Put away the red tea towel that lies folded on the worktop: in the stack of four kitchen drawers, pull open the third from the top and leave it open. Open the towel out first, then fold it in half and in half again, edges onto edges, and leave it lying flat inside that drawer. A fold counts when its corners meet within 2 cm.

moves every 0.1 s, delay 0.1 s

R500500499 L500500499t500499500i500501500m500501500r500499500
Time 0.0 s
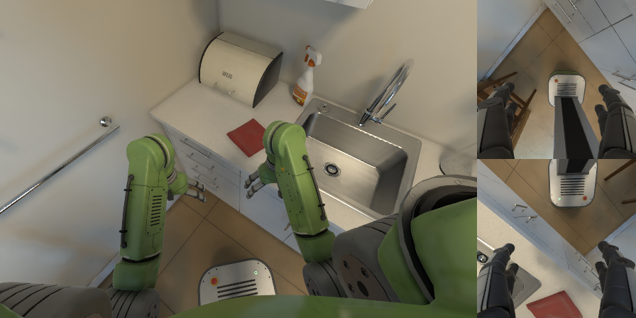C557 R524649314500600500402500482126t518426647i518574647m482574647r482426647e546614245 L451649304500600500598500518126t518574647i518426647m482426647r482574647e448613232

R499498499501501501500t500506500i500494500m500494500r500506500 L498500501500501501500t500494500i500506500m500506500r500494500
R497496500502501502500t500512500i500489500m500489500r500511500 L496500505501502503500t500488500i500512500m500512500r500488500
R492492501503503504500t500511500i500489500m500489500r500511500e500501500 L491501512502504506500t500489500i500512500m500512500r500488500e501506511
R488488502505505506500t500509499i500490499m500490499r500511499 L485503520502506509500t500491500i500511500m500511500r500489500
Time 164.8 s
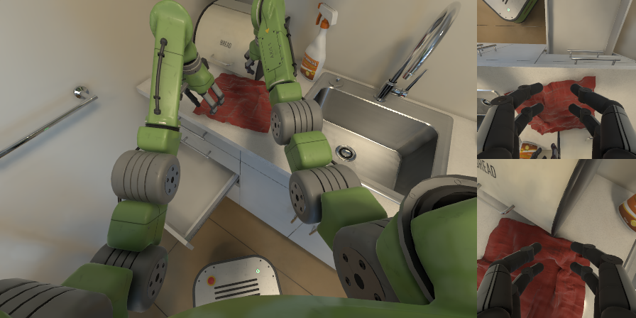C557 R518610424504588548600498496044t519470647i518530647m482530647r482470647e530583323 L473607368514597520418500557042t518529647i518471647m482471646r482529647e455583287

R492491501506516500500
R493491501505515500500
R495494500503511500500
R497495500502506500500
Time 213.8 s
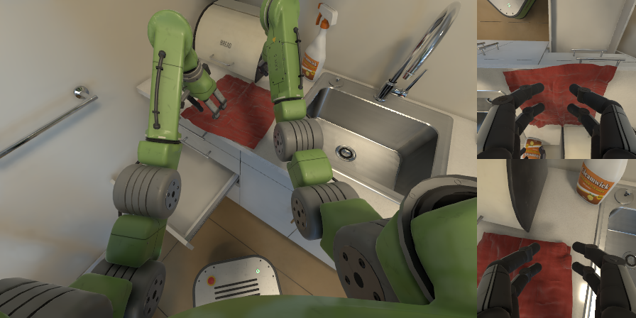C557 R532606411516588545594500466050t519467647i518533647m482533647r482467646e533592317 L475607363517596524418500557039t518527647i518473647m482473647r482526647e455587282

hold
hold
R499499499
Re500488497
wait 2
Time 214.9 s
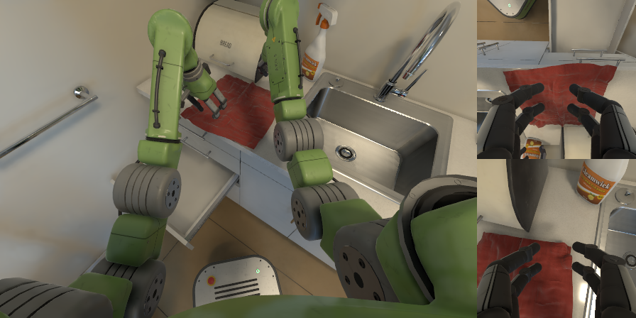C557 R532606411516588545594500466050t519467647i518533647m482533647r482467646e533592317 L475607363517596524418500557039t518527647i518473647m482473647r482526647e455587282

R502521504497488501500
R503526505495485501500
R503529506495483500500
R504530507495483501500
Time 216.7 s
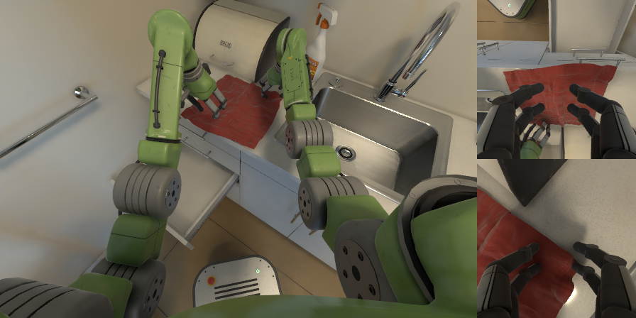C557 R534634417496594534599500513053t519465647i518535647m482534646r482466646e541595321 L475607363517596524418500557039t518527647i518473647m482473647r482526647e455587283

R503501499t500498500i500502500m500506501r500494501
R503502499t500493500i500507500m500511500r500489500
R503502499t500498500i500503500m500507500r500493500
R503502498t500493500i500507500m500513500r500488500
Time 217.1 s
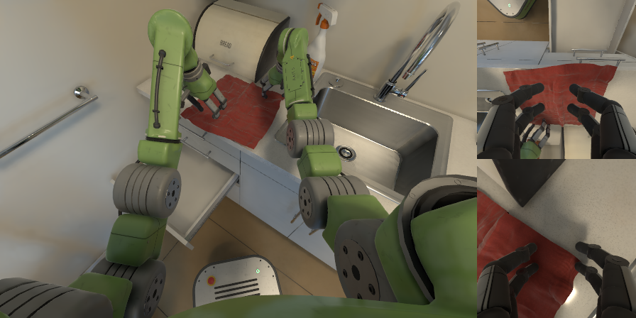C557 R536634417496594534599500513061t519461647i518538647m482539647r482461647e542595321 L475607363516596524418500557039t518527647i518473647m482473647r482526647e455587283

R503502498t500495500i500506500m500511500r500489500
R503502499i500505500
R503502499
hold
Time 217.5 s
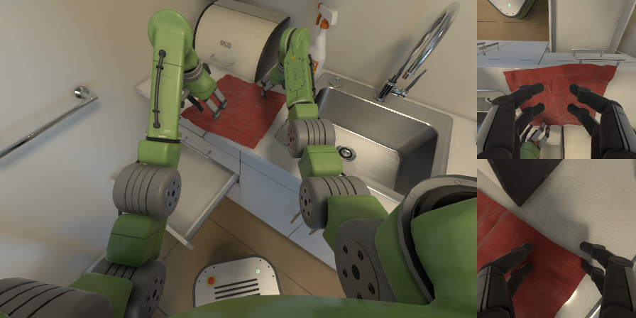C557 R537634417496594534599500513074t519455647i518545647m482549647r482452647e542595321 L475607363517596524418500557039t518527647i518473647m482473647r482526647e455587283

R501500498m500501500r500498500
R500496498m500499500r500500499
R500489499m500498500r500501500
R499476499501501500500m500496500r500504500
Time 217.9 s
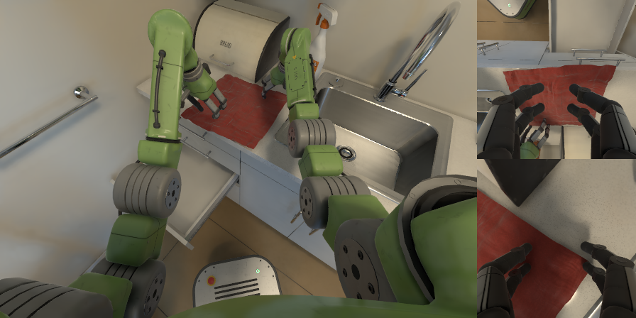C557 R537634417496594534599500513076t519454647i518546647m482552646r482448647e542595321 L475607363516596524418500557039t518527647i518473647m482473647r482526647e455587282

R498467499t500501500i500498500m500497500 L499499498
R491465500503505500500t500502500m500494500r500506500
R484469502506509499500i500495500m500494500r500506500
R477478505508513498500t500503500m500494500r500505500
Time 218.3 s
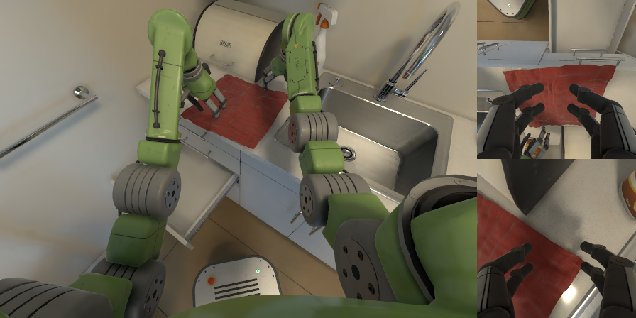C557 R536623418497593536600500510074t519455647i518545647m482548646r482452646e541590322 L475607363516596524418500557039t518527647i518473647m482473647r482526647e455587282

R473485507510515498500i500495500m500495500r500505500 L499500499501500500500t500502500i500498500m500498500r500503500
R471489507510516498500t500504500i500496500m500495500r500505500 L499501500502500499500t500506500i500494500m500494500r500507500
R471490506511517498500i500495500m500494500r500506500 L500503501502499498500
R472489507511517498500t500515498i500478496m500478497r500522497e475495496 L501506504504498497500i500496500
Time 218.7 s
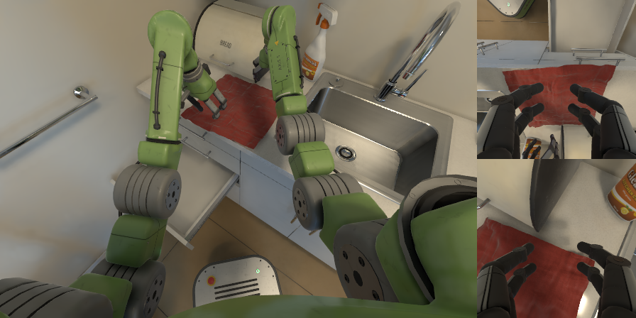C557 R528616420505589546600498492067t519458647i518541647m482542646r482458646e533591321 L475607363516596524418500557040t518528647i518472647m482472647r482528647e455588282

R472491507511516498500t500504500i500496500m500496500r500504500 L501511506506497497500
R475491506510514499500i500499500m500499500r500501500 L501513507507496496500
R478493505508512499500t500502500i500501501m500499501r500501501 L501512507506496496500
R484493504506509499500i500498500m500497500r500503500 L502508506505497496500
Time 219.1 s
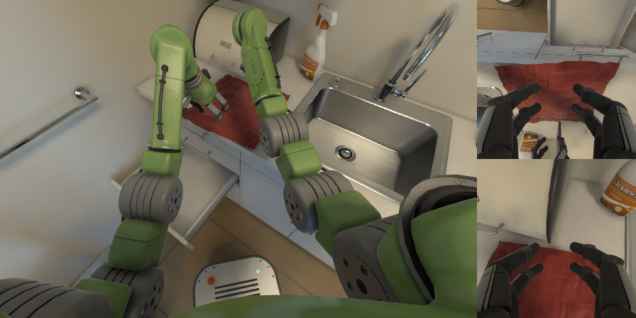C557 R516613424521580556594499467049t519466647i518531646m482532646r482468646e523590320 L476612366520593532416499554050t518533647i518467647m482467647r482533647e455595281

R490496502504506499500t500503500i500500501m500499500r500501500 L501505503
Rt500499500i500503500m500503500r500497500 L501502501502499499500
Rm500504501 L501500499
Ri500502500
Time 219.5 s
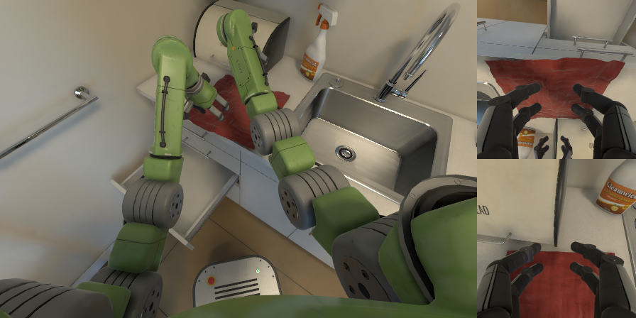C557 R512611426527576558591500458046t519469646i518531647m482530646r482469646e519588320 L477614368522590537414500551050t518533647i518467647m482467647r482533647e454599280

R500499498
R500500498 L500500499
R501505499501501500500 L500504500
R502512501503501499500 L502509501501500500500
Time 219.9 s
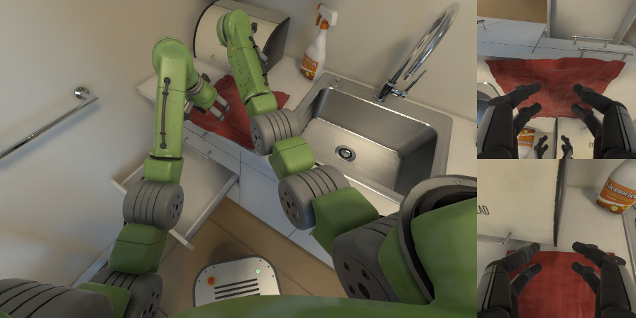C557 R512611426527576558591500458050t519467646i518533646m482533647r482467646e519588320 L477615368522590537414500551050t518533647i518467647m482467647r482533647e454599280

R504522503505502498500 L504518503502500499500
R505529504506502497500 L505526504502499499500
R506535505507502496500 L505530505502499499500
R506534505507502496500 L506530505502499498500
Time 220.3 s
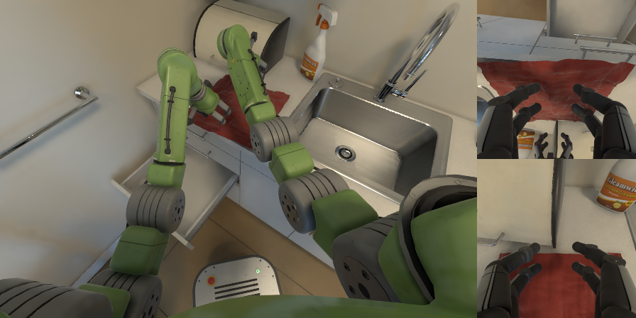C557 R513619428530572562590500456050t519467646i518533646m482533647r482467646e519594318 L478621370523589539414500551050t518533647i518467647m482467647r482533647e455604279

R505529503505502497500 L504524503
R503520501504502499500 L503519501502500499500
R501514499 L501513499
R500510498501500500500 L501511498
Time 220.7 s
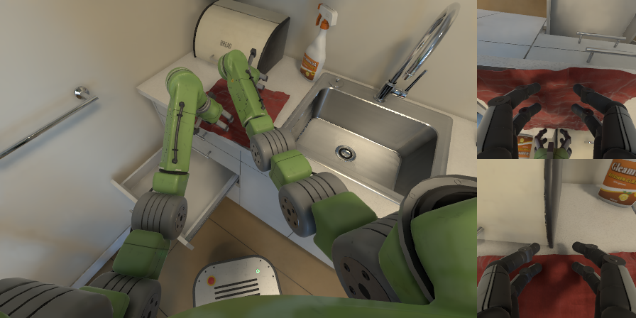C557 R515630430535567566589500454050t519467646i518533646m482533647r482467646e520600316 L480631371524588541413500550050t518533647i518467647m482467647r482533647e455610277

R500505499 L500505499
hold
hold
L499503500
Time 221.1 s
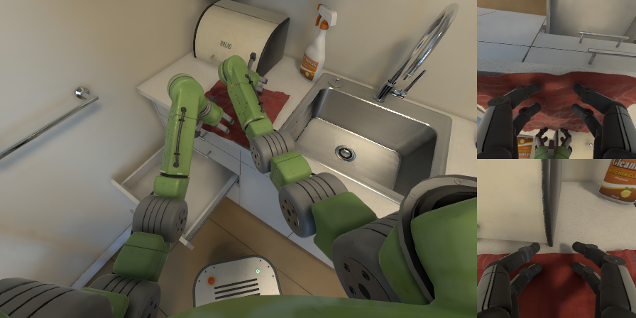C557 R515633430535565567588500453050t519467646i518533646m482533647r482467646e520602317 L480634372524587542414500550049t518533647i518468646m482467647r482533647e454612277

R500503499
Rt500504500i500495500m500495500r500504500 Lt500495500i500504501m500505500r500494500
hold
Rt500504500i500495500 Lt500495500m500505500
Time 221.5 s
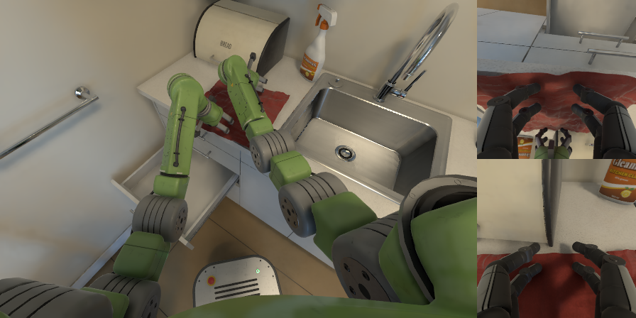C557 R515633430535566567588500453048t519468646i518532646m482533647r482468646e519601317 L480634372525588542414500550049t518532647i518467646m482468647r482532647e454612277

Rt500504500i500495500m500495500r500504500 Lt500495500i500505500m500505500r500494500
Rt500504500i500495500m500495500r500504500 L499503500t500495500i500505500m500505500r500494500
Rt500504500i500495500m500495500 Lt500495500m500505500r500494500
Rt500504500i500495500m500494499r500504500 Lt500495500i500505500m500505500r500494500
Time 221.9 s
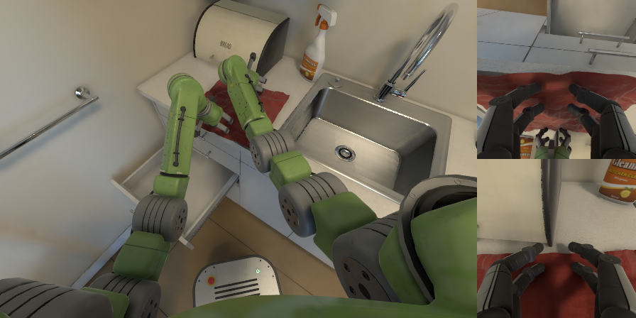C557 R515633430535566567588500453036t519473646i518526646m482532647r482473646e519601317 L480634372525588542414501550040t518525647i518469647m482474647r482525647e454612277

R500503499t500504500i500495500r500504500 Lt500495500i500505500m500505500r500494500
Rt500504500i500495500 Lt500495500i500505500m500505500r500494500
R500502499t500504500i500495500m500495500r500504500 Lt500495500i500505500m500505500r500494500
Rt500504500i500495500m500500501r500504500 Lt500495500i500505500m500505500r500494500
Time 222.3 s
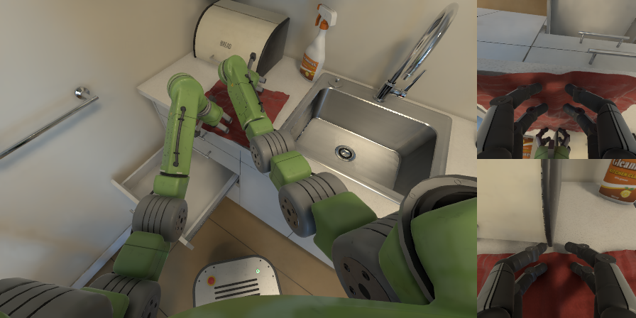C557 R515633430535566567588500453026t519478646i518520646m482530646r482477646e519601317 L480634372525588542414501550033t518519647i518470647m482480647r482518647e454612277

Rt500504500i500495500m500501500 Lt500495500i500505500m500505500r500494500
Rt500504500i500495500m500501500r500504500 Lt500495500m500505500r500494500
Rt500504500i500495500r500504500 Lt500495500i500506500m500505500r500494500
Rt500504500i500495500 Lt500495500m500506500r500494499
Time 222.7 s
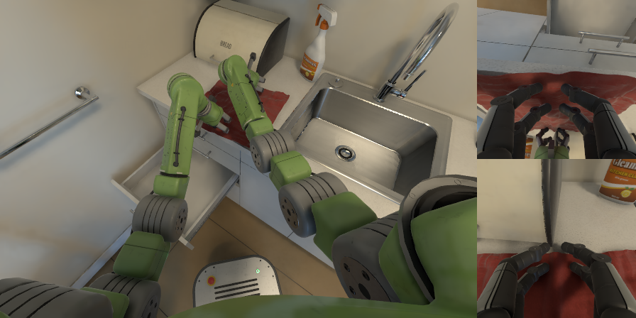C557 R515633430535566567588500453015t519483646i518514647m482530646r482480646e519601317 L480634372525588542414501550027t518513647i518471647m482485647r482511647e454612277

Rt500504500i500495500r500504500 Lt500495500m500506500r500494499
Rt500504500i500495500r500504500 Lt500495500i500506500m500506500r500494500
Rt500504500i500495500 Lt500495500m500506500r500495500
Rt500504500i500495500r500504500 Lt500495500m500507500r500495500
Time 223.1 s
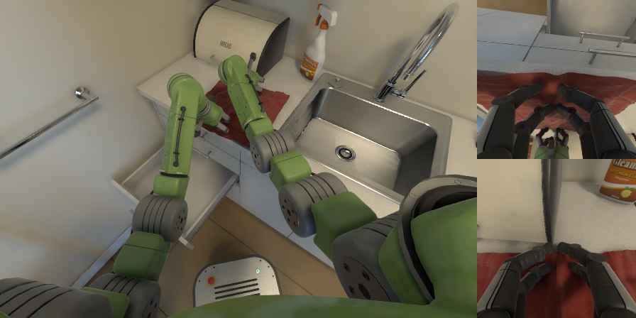C557 R515633430535566567588500453004t519488646i518509647m482530646r482485646e519601316 L480634372525588542414501550019t518507647i518472647m482491647r482505647e454612277

Rt500504500i500495500r500504500 Lt500495500i500506500m500508499
Rt500504501i500495500r500504501 Lm500508498
Rt500505500i500495499r500504500 Lt500497500i500507500
Rt500506499i500495499r500505500
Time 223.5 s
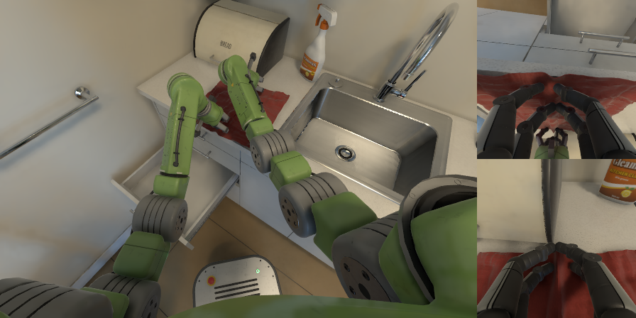C557 R515633430535566567588500453000t519492647i518505648m482530646r482489646e519601316 L480634372525587542414501550012t518501647i518473647m482493649r482506649e454612277

Rt500507499r500505500 Li500507499
Rt500507499r500505500 Li500507499
Rr500505500 Li500507499
Rr500506500
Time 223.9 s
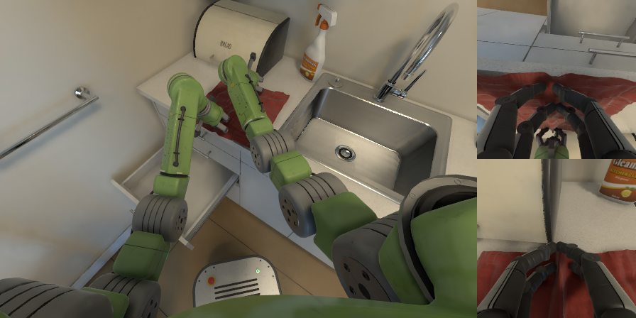C557 R515633430535566567588501453000t519494648i518507649m482530646r482493647e519601316 L480634372525587542414501550008t518500647i518476647m482493649r482506649e454612277

Rr500506500 Li500506500
Rt500513494i500482491m500487497r500511494
Rt500524486i500466479m500470490r500525483 Li500506500
Rt500534476i500453462m500456478r500536469 Li500506500
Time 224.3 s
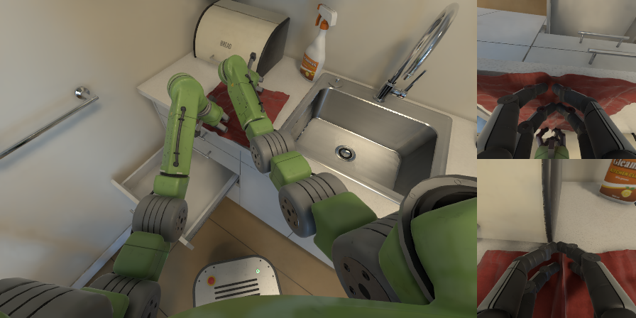C557 R515633430535566567588501453000t519495648i518507649m482528646r482500646e520601316 L480634372525587542414500550004t518500647i518479647m482493649r482506649e454612277

Rt500536474i500450458m500460478r500533471 Li500506500
Rt500535474m500461478 Li500506500
Li500507500
Li500507499
Li500507499
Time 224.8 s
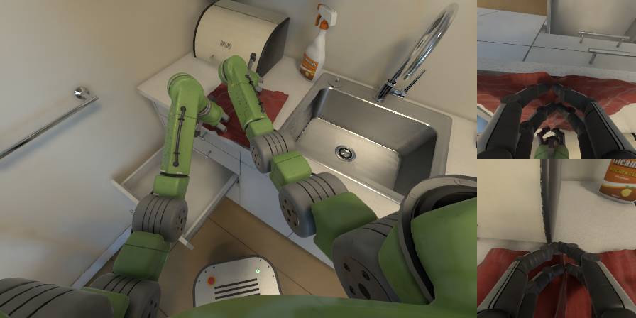C557 R515634430535566567588500453000t519498647i518506649m482520644r482505642e519602316 L480634372525587542414500550001t518500647i518482648m482493649r482506649e454612277

Li500507499
hold
Li500506500
Li500507500
hold
Li500508499
Li500509499
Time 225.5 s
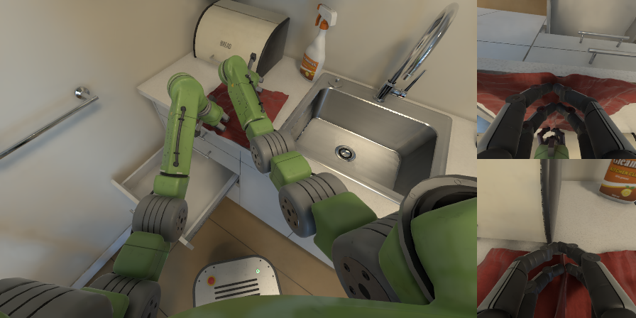C557 R515634430535566567588500453000t519498647i518507649m482520644r482505642e519602316 L480634372525587542414500550000t518501647i518488648m482493649r482506649e454612277

hold
Li500509498
Li500510498
Li500510498
Li500510498
Lt500486492i500522488m500523488r500477488
Lt500474483i500538474m500539473r500461473
Lt500466474i500548460m500549458r500451458
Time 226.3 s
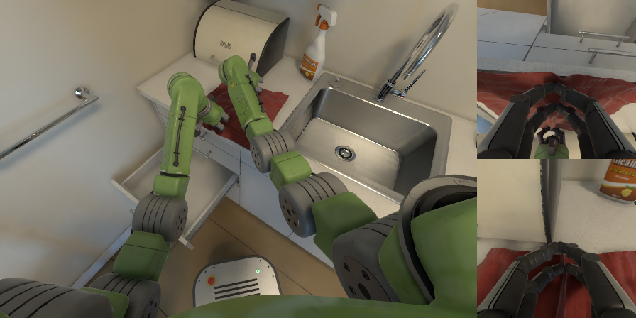C557 R515634430535566567588500453000t519498647i518507649m482520644r482505642e519602317 L480634372525587542414500550000t518502648i518491649m482494649r482505649e454611277

Lr500452458
hold
Lm500547459
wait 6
R500497499 L498500499
R500492498 L498496498t500469477i500547462m500547460r500454460
R500485497r500532471 L498489498t500482486i500534476m500533475r500467475
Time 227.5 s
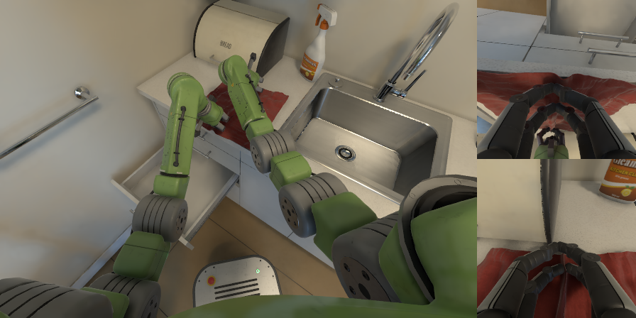C557 R515633430535566566588500453000t519498647i518507649m482520644r482505642e520601316 L480634372524588541414500550000t518500646i518491648m482495648r482504648e454611277

R500479496 L499483497t500510498i500503494m500501494r500500494
R500477495 L499480496t500526501i500479499m500475499r500526499
R501478496 L499480497t500529502i500474501m500473500r500528500
R501480496 L499484498t500523501i500476502
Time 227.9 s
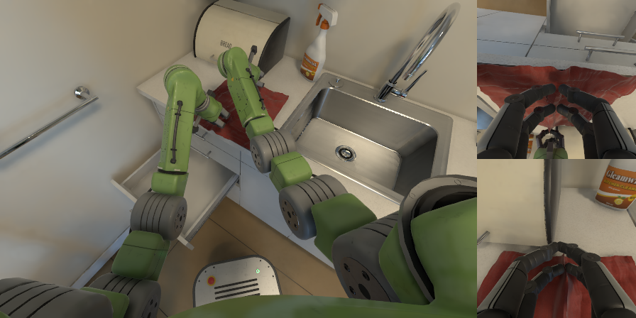C557 R515626429535566567588500453000t519498647i518507649m482520644r482505642e520601316 L480627371524588542414500550016t518516646i518485645m482485646r482514646e455609277

R501481497 L499489498t500511500m500488500
R500484497
R500487497 L500498499
R500492497 L500499499
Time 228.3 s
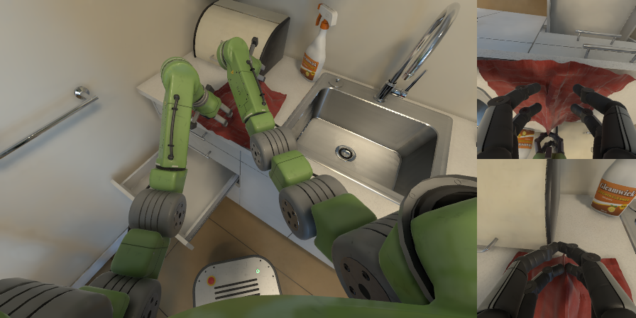C557 R515619428535566567588500453000t519498647i518507649m482520644r482505642e519598316 L479624371524588542414500550049t518533647i518467646m482468647r482532647e455606278

hold
hold
hold
L501503501499501501500
L503507504499503501500
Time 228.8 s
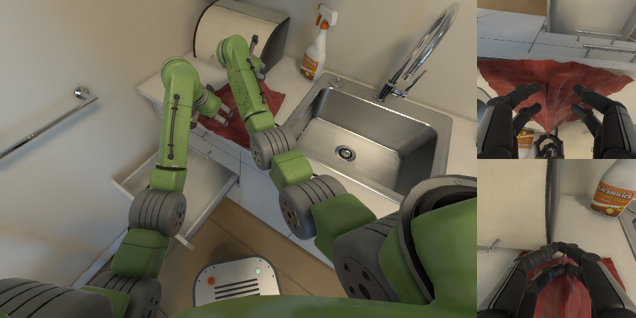C557 R515618427535566566588500453000t519498647i518507649m482520644r482505642e519598316 L479624371524588541414500550050t518533647i518467646m482467647r482533647e455606278

L506514508498506501500
L507518511497508502500
L506518510498507502500
L504515506499505501500
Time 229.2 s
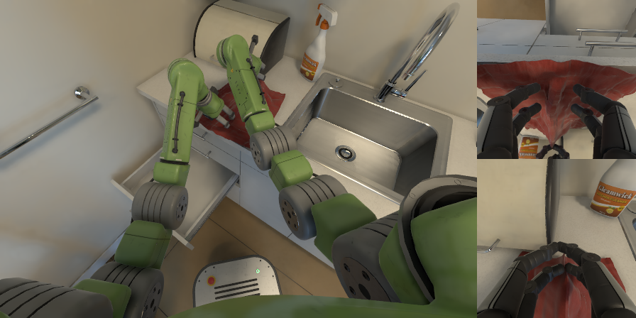C557 R515618427535566567588500453000t519498647i518507649m482520644r482505642e519598316 L482630375525590536418500558050t518533647i518467646m482467647r482533647e455606282

L502512501
L501509499
L500505498
hold
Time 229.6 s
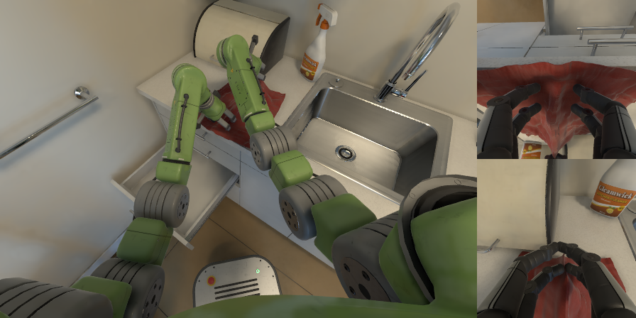C557 R515618427535566567588500453000t519498647i518507649m482520644r482505642e519598316 L482634376526590535420500560050t518533647i518467646m482467647r482533647e456607283

hold
Li500499501
Lt500497500i500502501m500503500r500497500
Lt500495500i500504501m500505500r500495500
Lt500495500m500505500r500494500
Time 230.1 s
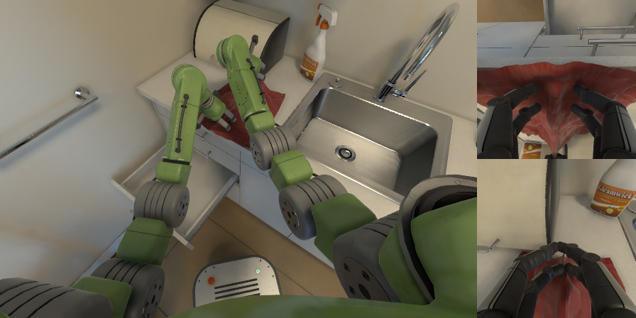C557 R515618428535566567588500453000t519498647i518507649m482520644r482505642e519598316 L482634376526590535420500560048t518532647i518468646m482468647r482531647e456607283

Lt500495500i500505500m500505500r500494500
Lt500495500i500505500m500505500r500494500
Lt500495500m500505500r500494500
Lt500494500i500505500m500505500r500494500
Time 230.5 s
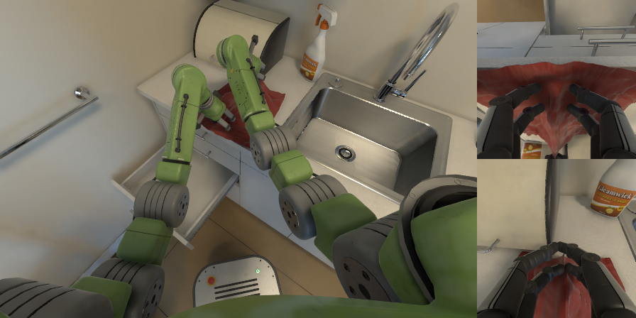C557 R515618428535566567588500453000t519498647i518507649m482520644r482505642e519598316 L482634376526590535420500560040t518526647i518469647m482474647r482524647e455607283

Lt500494500i500505500m500505500r500494500
Lt500494500m500505500r500494500
Lt500494500i500505500m500505500r500494500
Lt500494500i500505500m500505500r500494500
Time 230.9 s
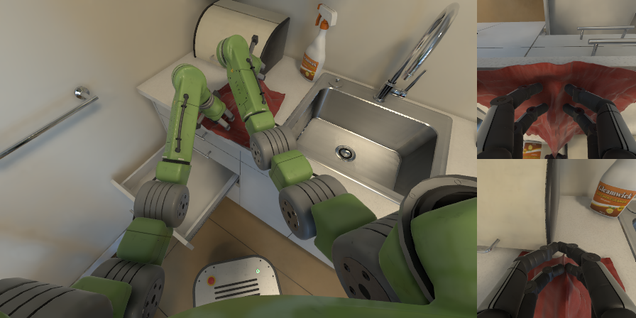C557 R515618428535566567588500453000t519498647i518507649m482520644r482505642e519598316 L482634376526590535420500560032t518519647i518471647m482480647r482518647e455607283

Lt500494500i500505500m500505500r500494500
Lt501494500i500505500m500505500r500494500
Lt501494500i500505500m500505500r500494500
Lt500494500i500505500m500505500r500494500
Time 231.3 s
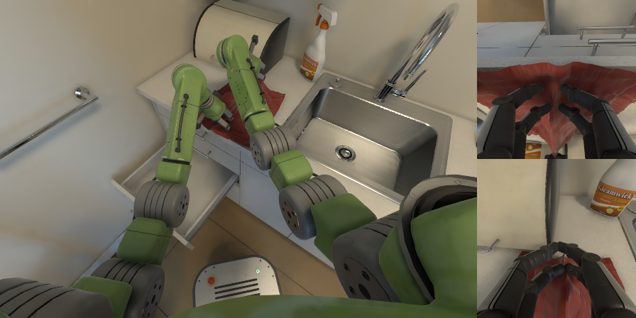C557 R515618428535566567588500453000t519498647i518507649m482520644r482505642e519598316 L482634376526590535420500560023t518512647i518474647m482486647r482511647e455607283

Lt500494500i500505500m500505500r500494500
Lt500494500i500505500m500505500r500494500
Lt501494499i500505500m500506500r500494499
Lt501493499i500505500m500506500r500495499
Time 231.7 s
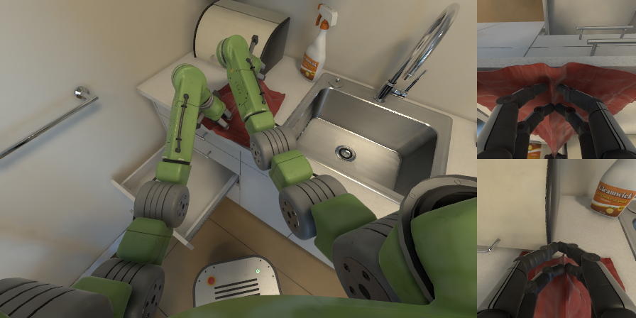C557 R515618428535566567588500453000t519498647i518507649m482520644r482505642e519598316 L482634376526590535420500560011t518506647i518479647m482491647r482505648e456607283

Li500505500m500507499
Li500505500m500508499
Li500505500m500508498
Li500505500
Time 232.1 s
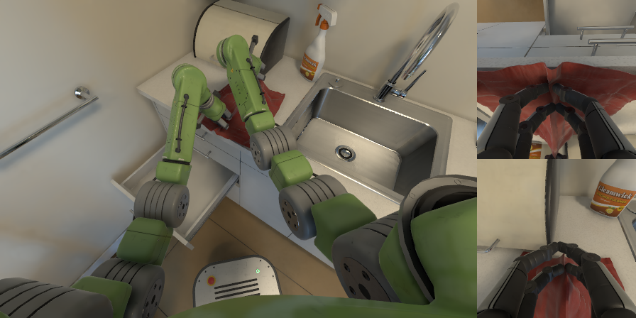C557 R515618428535566567588500453000t519498647i518507649m482520644r482505642e519598316 L482634376526590535420500560002t519500646i518482647m482493649r482505649e455607283

Li500505500m500507498
Li500505500
Li500506500
hold
Li500506500
Li500507500
Li500507499
Li500508499
Li500509499
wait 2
Lt500486493i500521490m500523488r500478488
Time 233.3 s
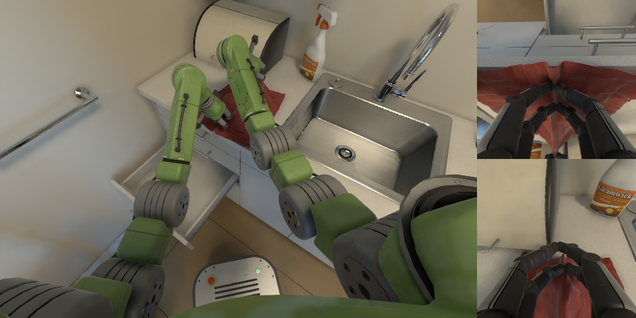C557 R515618428535566567588500453000t519498647i518507649m482520644r482505642e519598316 L483634376526590535420500560000t519503648i518487648m482494649r482506649e455607283

Lt500474483i500537476m500539472r500462473
Lt500465474i500548462m500549457r500452458
Li500548463m500548458
Lt500467475m500547459r500453459
hold
Li500548464
hold
R500498500 L498499500
R500495501 L497492500
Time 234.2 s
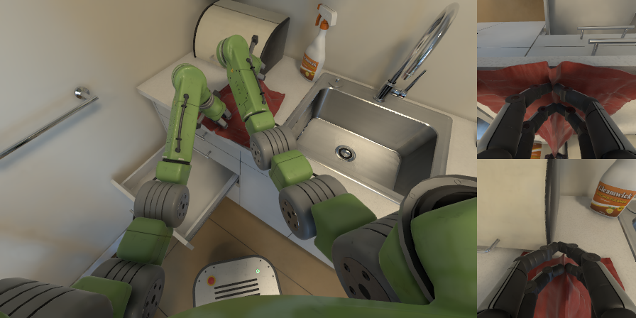C557 R515618428535566567588500453000t519498647i518507649m482520644r482505642e519598316 L483634376526590535420500560000t519501647i518487647m482496648r482505648e455607283

R500491501 L497481501
R500488501 L497471501t500472481i500542472m500542468r500458468
R500485501 L496467501t500477486i500535480m500535477r500465477
R500483502 L495467502501500500500t500483490i500527486m500527484r500473484
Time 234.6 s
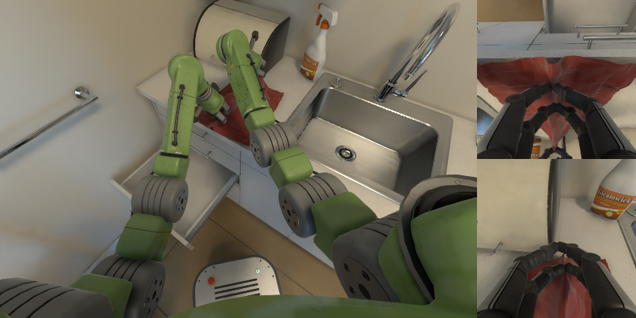C557 R515614428535566567588500453000t519498647i518507649m482520644r482505642e519596317 L481626376526590535420500560000t519501647i518487648m482496648r482505648e456603284

R498480503 L494464503502499499500
R496476504500499500500 L493462504502499499500
R493472505 L492461505503499499500
R492470505 L492460505504499498500
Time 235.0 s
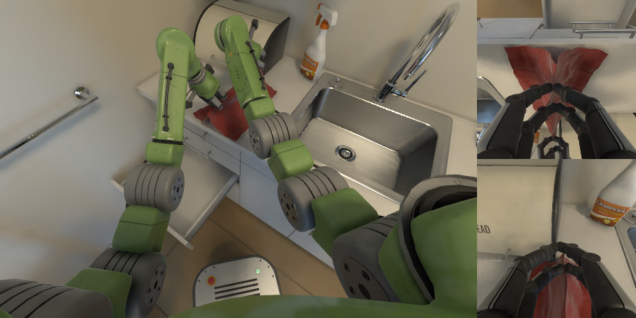C557 R514606430534566567589500454000t519498647i518507649m482520644r482505642e518590319 L479611378527589537420499559000t519502647i518487648m482496648r482505648e455595287

R493470504 L492461505504498498500
R494472503500499500500 L492463505504498498500
R495478503 L494472503503499499500
R496487501 L497483501502499499500
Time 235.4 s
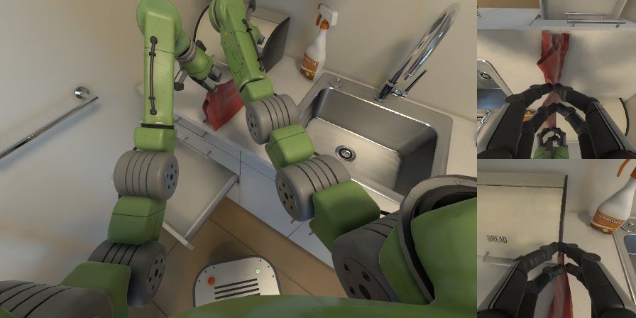C557 R512594433534566567589500455000t519498647i518507649m482520644r482506642e516579322 L476596381528586543418498557000t519502647i518487648m482496648r482505648e453587290

R498494500 L498492500
hold
L500499499
R501499498
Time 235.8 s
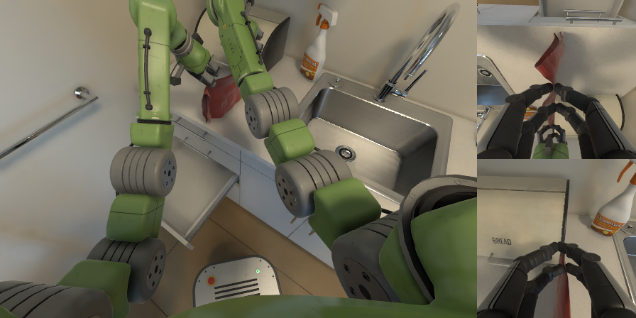C557 R511592434534566567589500455000t519498647i518507649m482520644r482506642e516576323 L475593382528585544418498557000t519502647i518487648m482496648r482505648e453584291

hold
hold
hold
hold
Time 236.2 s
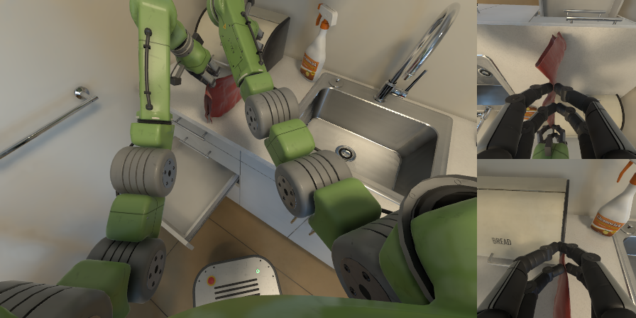C557 R511592434534566567589500455000t519498647i518507649m482520644r482506642e516576323 L475593382528585544418498557000t519502647i518487648m482496648r482505648e453584291

hold
hold
hold
hold
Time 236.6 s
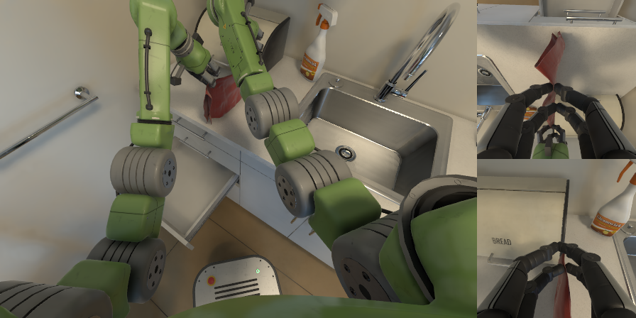C557 R511592434534566567589500455000t519498647i518507649m482520644r482506642e516576323 L475593382528585544418498557000t519502647i518487648m482496648r482505648e453584291

hold
hold
hold
hold
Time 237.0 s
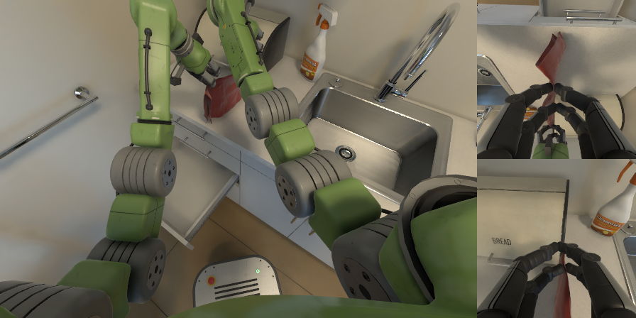C557 R511592434534566567589500455000t519498647i518507649m482520644r482506642e516576323 L475593382528585544418498557000t519502647i518487648m482496648r482505648e453584291

R504502496 L503502496
R508506493 L507506493
R515513489 L514513488
R521517486 L519518484501501501500
